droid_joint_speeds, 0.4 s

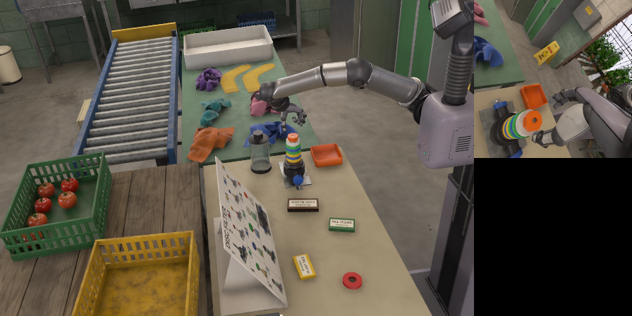R joints 127 -9 -29 64 4 -97 137, 493 -274 222, 0 0 -100, -92 -40 0, 55, tips 12 5 105, 20 73 105, 5 73 105, -9 34 55. Torso joints 772. Base. Camera 750 1170 1093, -2 -83 -56, -99 10 -10

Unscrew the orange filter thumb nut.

[-0.11, 0.00, 0.02, 0.06, 0.05, 0.15, 0.06, 0.36, 0.000, 0.004, 0.000, -0.003, -0.003, 0.000, 0.001, 0.000, 0.000, 0.000, 0.000, 0.000, 0.000, 0.000, 0.000, 0.000]
